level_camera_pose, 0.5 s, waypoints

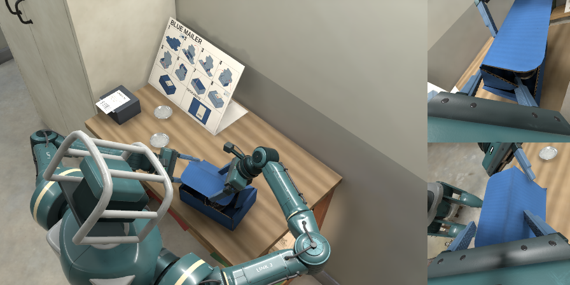R 13 1171 817, -64 76 10, 25 9 96, 104. L -69 1219 906, 90 42 10, -24 68 -69, 66. Base. Camera 1340, 0 76 65, 100 0 0
R503793454436576510525509596104 L483805477590542510476568431066 B500500500

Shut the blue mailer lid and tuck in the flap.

R504795458447581525526487596083 L483805476591541509476568431060
